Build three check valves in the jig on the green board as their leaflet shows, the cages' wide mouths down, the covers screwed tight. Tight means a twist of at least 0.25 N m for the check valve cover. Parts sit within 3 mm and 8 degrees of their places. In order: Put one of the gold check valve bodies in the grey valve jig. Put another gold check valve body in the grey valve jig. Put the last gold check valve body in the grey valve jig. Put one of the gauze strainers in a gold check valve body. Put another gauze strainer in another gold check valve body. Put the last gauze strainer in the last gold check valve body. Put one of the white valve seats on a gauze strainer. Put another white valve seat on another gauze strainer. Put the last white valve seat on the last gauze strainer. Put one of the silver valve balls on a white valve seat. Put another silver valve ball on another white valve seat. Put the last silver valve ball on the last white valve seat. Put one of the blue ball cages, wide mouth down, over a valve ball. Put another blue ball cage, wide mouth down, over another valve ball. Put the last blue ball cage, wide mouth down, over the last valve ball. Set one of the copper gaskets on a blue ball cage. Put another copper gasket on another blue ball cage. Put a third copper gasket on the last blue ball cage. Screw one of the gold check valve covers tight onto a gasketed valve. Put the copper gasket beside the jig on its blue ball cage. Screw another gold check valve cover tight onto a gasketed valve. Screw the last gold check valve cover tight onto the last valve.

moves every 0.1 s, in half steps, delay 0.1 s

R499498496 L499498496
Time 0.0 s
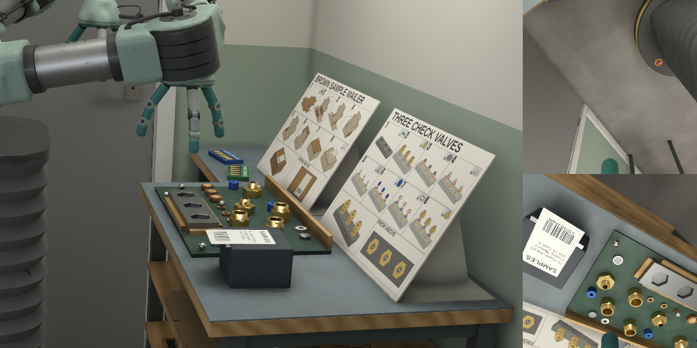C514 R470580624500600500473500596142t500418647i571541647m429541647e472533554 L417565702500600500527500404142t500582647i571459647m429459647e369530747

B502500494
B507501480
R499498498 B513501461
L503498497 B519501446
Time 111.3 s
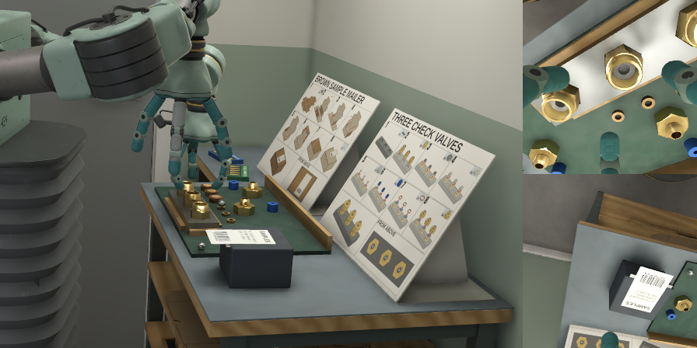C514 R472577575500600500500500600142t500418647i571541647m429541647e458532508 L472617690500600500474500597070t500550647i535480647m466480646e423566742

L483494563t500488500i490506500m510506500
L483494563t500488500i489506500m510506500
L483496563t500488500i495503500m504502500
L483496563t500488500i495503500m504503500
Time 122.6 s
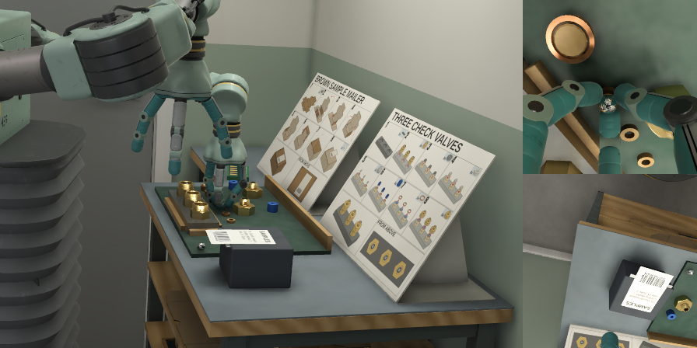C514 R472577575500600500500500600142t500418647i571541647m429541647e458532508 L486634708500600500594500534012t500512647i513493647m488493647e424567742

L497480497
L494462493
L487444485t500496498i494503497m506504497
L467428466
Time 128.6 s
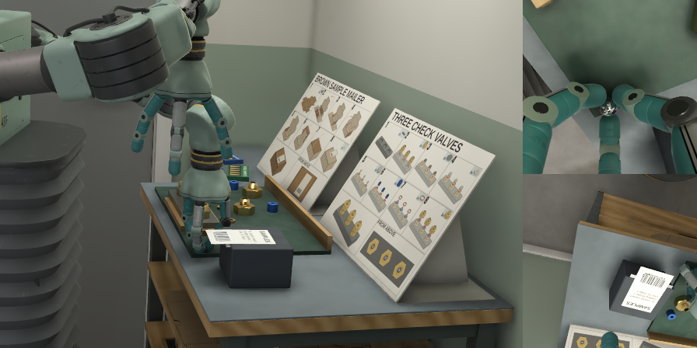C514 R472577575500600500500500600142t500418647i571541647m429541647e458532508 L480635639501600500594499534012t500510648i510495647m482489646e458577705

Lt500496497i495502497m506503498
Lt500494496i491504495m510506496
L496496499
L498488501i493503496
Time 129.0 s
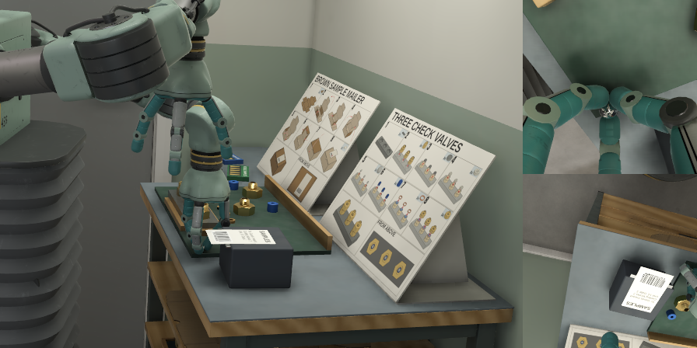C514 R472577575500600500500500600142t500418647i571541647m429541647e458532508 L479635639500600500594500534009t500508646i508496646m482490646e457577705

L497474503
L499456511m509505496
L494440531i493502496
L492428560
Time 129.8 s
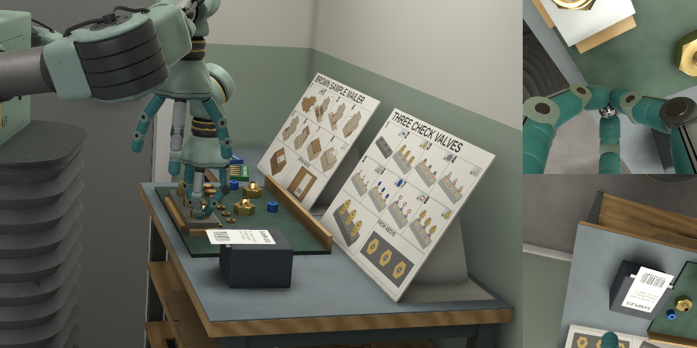C514 R472577575500600500500500600142t500418647i571541647m429541647e458532508 L478620656501600500594500534009t500508646i509495646m482490646e450566720

L486484612
L489504586
L492516554t500496498i492501497
L495522526
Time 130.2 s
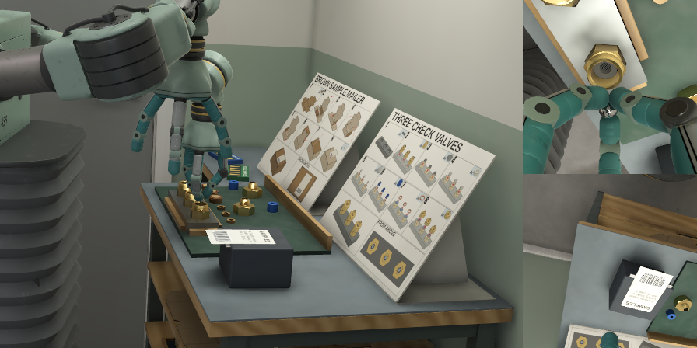C514 R472577575500600500500500600142t500418647i571541647m429541647e458532508 L476619671500600500594500534009t500508646i508495646m482490646e440563731

L496518509
hold
hold
hold
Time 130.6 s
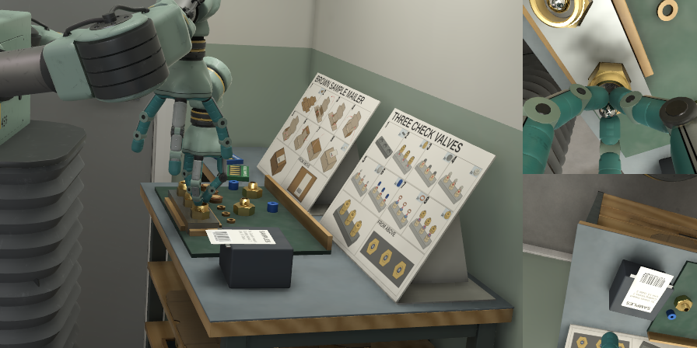C514 R472577575500600500500500600142t500418647i571541647m429541647e458532508 L476622672500600500594500534010t500508646i508495646m482490646e439565732

hold
Lt500498499i496501498m505502498
Lt500501500i499500500m501500500
Lt500502500i501499500m499499500
Lt500503500i503498500m498499500
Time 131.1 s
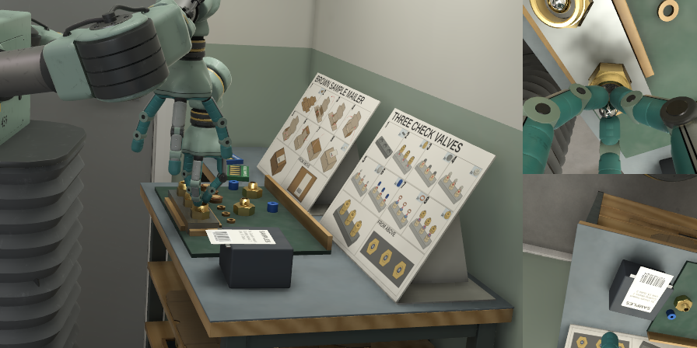C514 R472577575500600500500500600142t500418647i571541647m429541647e458532508 L476622672500600500594500534012t500510646i509495646m481489647e439565732

Lt500504500i504498500m497498500
Lt500511500i509495500m493496500
Lt500512500i509495500
L499494498m497499500
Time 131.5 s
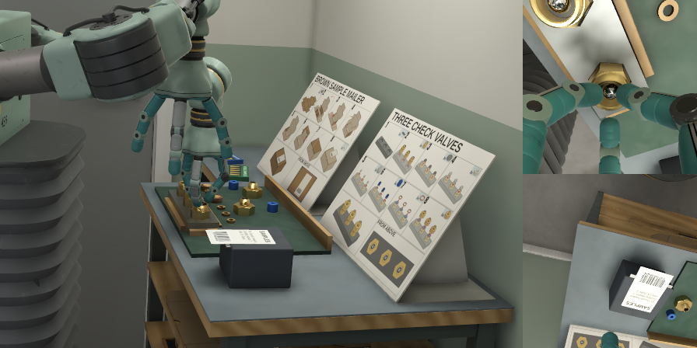C514 R472577575500600500500500600142t500418647i571541647m429541647e458532508 L476622672500600500594500534028t500519646i516491646m476486647e439565732

L499484498m502501500
L505470496i502499501m504503500
L529462484500502500500m504502500
L558462469500504500500i501499500
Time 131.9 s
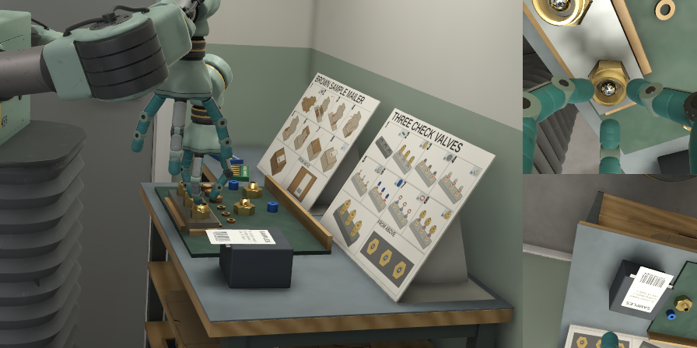C514 R472577575500600500500500600142t500418647i571541647m429541647e458532508 L477619672500600500594500534032t500524646i520488647m478488647e440563732

L592470451500506500500
L615482438500508500500
L630496430502508499500
L631510427502508499500
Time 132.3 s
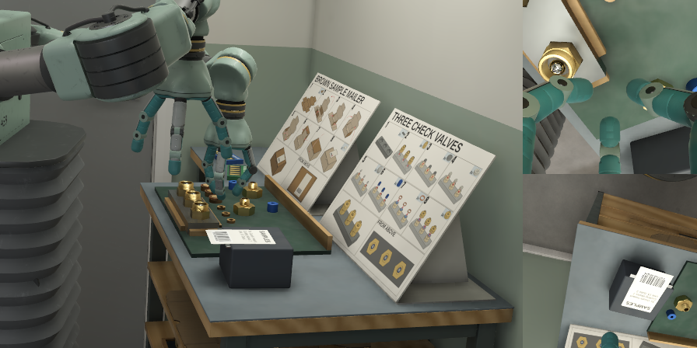C514 R472577575500600500500500600142t500418647i571541647m429541647e458532508 L493615664499600500595501530032t500524646i521488646m479488647e451560720

L626524431501508498500
L612536439499508498500
L581544456
L547546474
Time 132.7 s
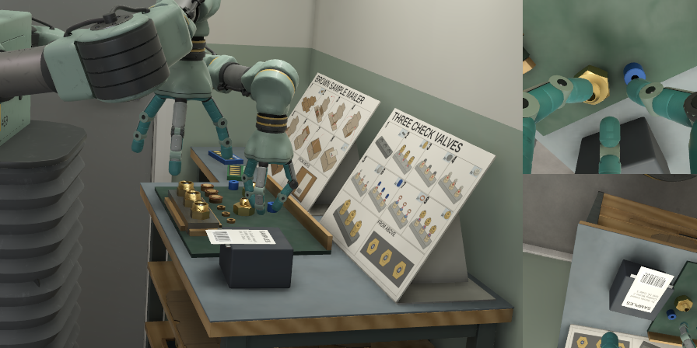C514 R472577575500600500500500600142t500418647i571541647m429541647e458532508 L511620654499600500597501526032t500524646i521488646m479488647e462561704

L520534490
hold
hold
hold
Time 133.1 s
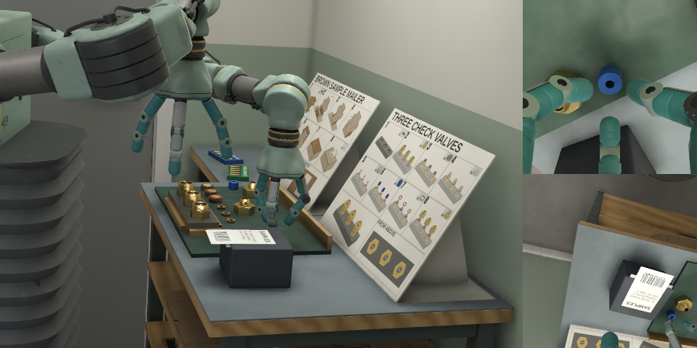C514 R472577575500600500500500600142t500418647i571541647m429541647e458532508 L514625653500600500597500526032t500524646i521488646m479488647e463564701

hold
L498514499
L498528499
L498540499
L498538499
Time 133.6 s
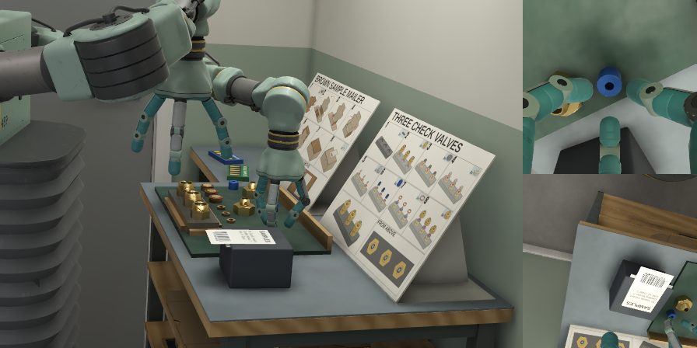C514 R472577575500600500500500600142t500418647i571541647m429541647e458532508 L514627652500600500597500526032t500524646i521488646m479488647e463566701

L498530501
L498524501
hold
hold
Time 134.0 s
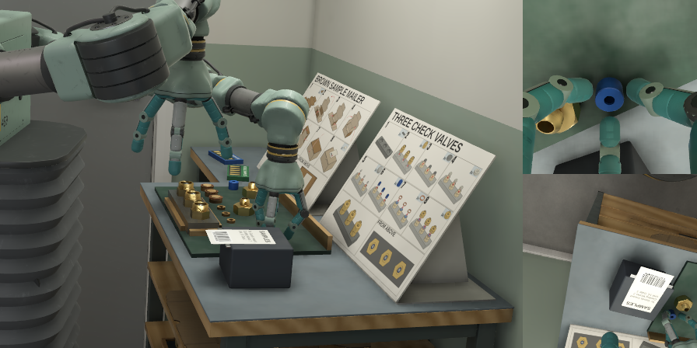C514 R472577575500600500500500600142t500418647i571541647m429541647e458532508 L514633652500600500597500526032t500524646i521488646m479488647e462569700

hold
hold
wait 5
Lt500496500i496502500m505503500
hold
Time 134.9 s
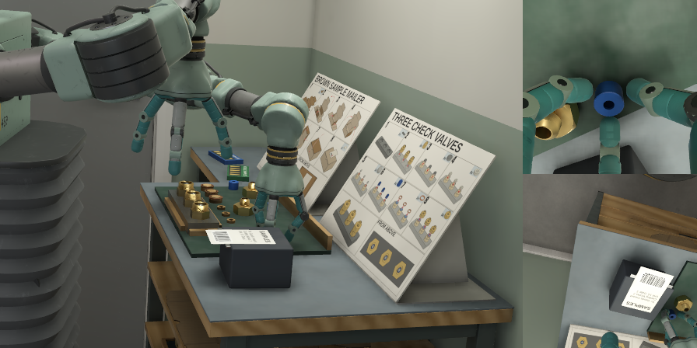C514 R472577575500600500500500600142t500418647i571541647m429541647e458532508 L514633652500600500597500526030t500523646i520488646m480488647e462569700

Lt500496500i496502500m505503500
Lt500496500i496503500m505503499
Lt500496501i496503500m505503500
Lt500501500i499501499m502501499
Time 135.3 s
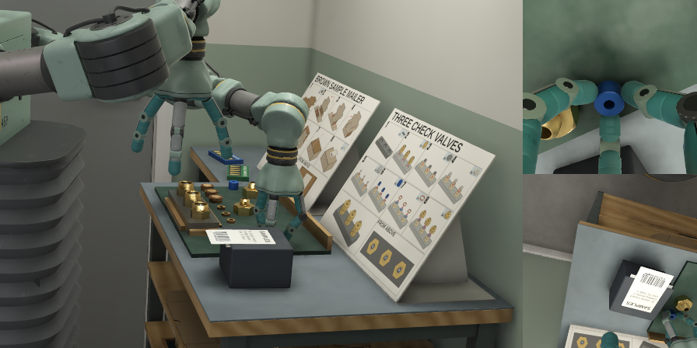C514 R472577575500600500500500600142t500418647i571541647m429541647e458532508 L514633652500600500597500526021t500518647i517490647m484491647e462569700

L496498501t500497498i495503497m505503497
Lt500494496i491505495m509505494
Lt500491496i489506495m511506494
hold
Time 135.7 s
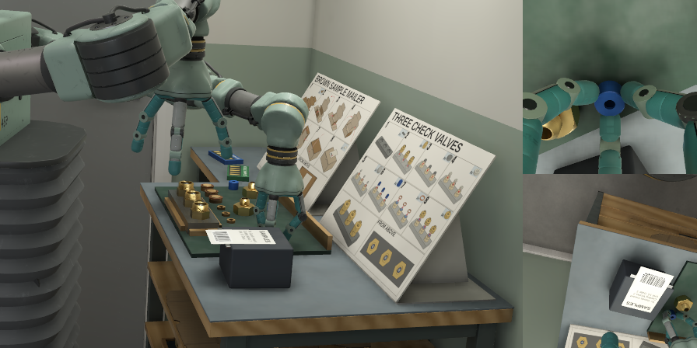C514 R472577575500600500500500600142t500418647i571541647m429541647e458532508 L514633653500600500597500526019t500518646i516491646m485492646e462569700

L498492501
L498484501t500493497
L493468506
L484448517
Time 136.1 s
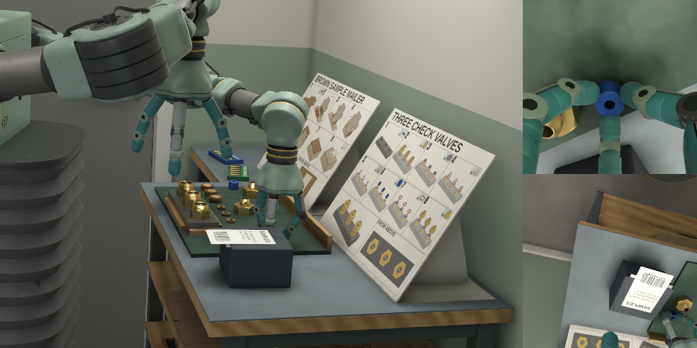C514 R472577575500600500500500600142t500418647i571541647m429541647e458532508 L514632653500600500597500526019t500518646i516491646m485492646e462568701

L467434536
L445426563e466466572
L423430588
L411438604
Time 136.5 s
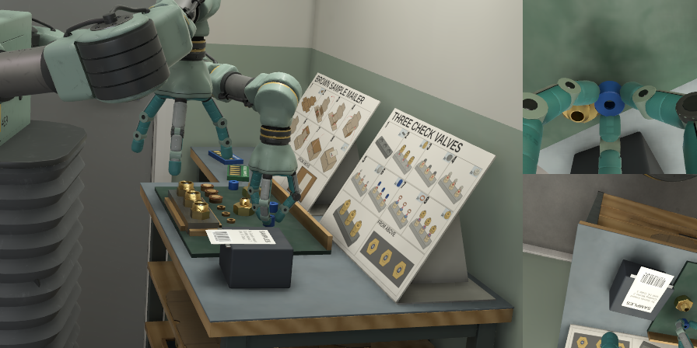C514 R472577575500600500500500600142t500418647i571541647m429541647e458532508 L508622660500600500597500526019t500518646i516491646m485492646e458563711

L403448611
L401456613
L400464616
L400470616
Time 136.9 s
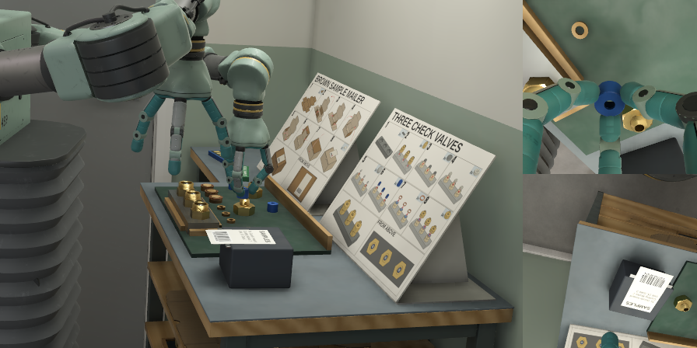C514 R472577575500600500500500600142t500418647i571541647m429541647e458532508 L493614678501600500597499526019t500518646i516491646m485492646e443559729

L398476616
L398482616i489505495m509506496
L398488616
L401498613
